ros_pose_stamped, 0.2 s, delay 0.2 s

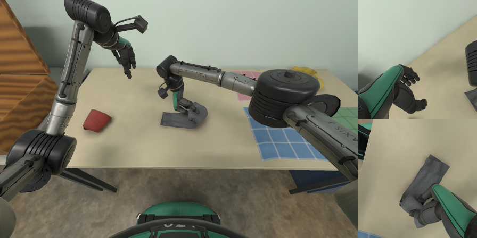R 507 -68 848, -21 -83 -51, 12 49 -86, 4, tips 19 33 125, 22 52 126, 8 52 125, -13 48 122, -28 49 109. L 585 182 1005, 0 1 -100, -100 -6 0, 51, tips 15 -14 124, 21 -79 125, 4 -80 125, -12 -80 121, -27 -82 109. Base. Head 0 45. Camera 136 1 1285, 61 0 -79, 0 -100 0
right_pose: {position: {x: 0.5067, y: -0.0679, z: 0.8479}, orientation: {x: -0.108, y: -0.862, z: 0.491, w: 0.063}}
right_gripper: {position: 0.0044}
right_thumb: {thumb_x: 0.0189, thumb_y: 0.0328, thumb_z: 0.1252}
right_index: {index_x: 0.0217, index_y: 0.0524, index_z: 0.1263}
right_middle: {middle_x: 0.0077, middle_y: 0.0520, middle_z: 0.1249}
right_ring: {ring_x: -0.0127, ring_y: 0.0476, ring_z: 0.1217}
right_little: {little_x: -0.0277, little_y: 0.0488, little_z: 0.1093}
left_pose: {position: {x: 0.5847, y: 0.1822, z: 1.0049}, orientation: {x: -0.729, y: 0.685, z: 0.004, w: 0.001}}
left_gripper: {position: 0.0506}
left_thumb: {thumb_x: 0.0154, thumb_y: -0.0139, thumb_z: 0.1243}
left_index: {index_x: 0.0210, index_y: -0.0793, index_z: 0.1251}
left_middle: {middle_x: 0.0039, middle_y: -0.0799, middle_z: 0.1253}
left_ring: {ring_x: -0.0125, ring_y: -0.0798, ring_z: 0.1214}
left_little: {little_x: -0.0273, little_y: -0.0818, little_z: 0.1094}
base: {forward: 0.0000, left: 0.0000, turn_left: 0.000}
head: {pan: 0.001, tilt: 0.786}

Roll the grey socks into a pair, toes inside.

right_pose: {position: {x: 0.5048, y: -0.0596, z: 0.8305}, orientation: {x: -0.082, y: -0.831, z: 0.548, w: 0.054}}
right_gripper: {position: 0.0000}
right_thumb: {thumb_x: 0.0216, thumb_y: 0.0811, thumb_z: 0.0980}
right_index: {index_x: 0.0177, index_y: 0.0238, index_z: 0.1114}
right_middle: {middle_x: 0.0053, middle_y: 0.0405, middle_z: 0.1182}
right_ring: {ring_x: -0.0129, ring_y: 0.0474, ring_z: 0.1213}
right_little: {little_x: -0.0276, little_y: 0.0486, little_z: 0.1093}
left_pose: {position: {x: 0.5845, y: 0.1819, z: 1.0051}, orientation: {x: -0.729, y: 0.685, z: 0.003, w: 0.001}}
left_thumb: {thumb_x: 0.0152, thumb_y: -0.0135, thumb_z: 0.1244}
left_index: {index_x: 0.0211, index_y: -0.0798, index_z: 0.1254}
left_middle: {middle_x: 0.0040, middle_y: -0.0806, middle_z: 0.1249}
left_little: {little_x: -0.0272, little_y: -0.0820, little_z: 0.1093}
base: {forward: 0.0000, left: -0.0002, turn_left: 0.000}
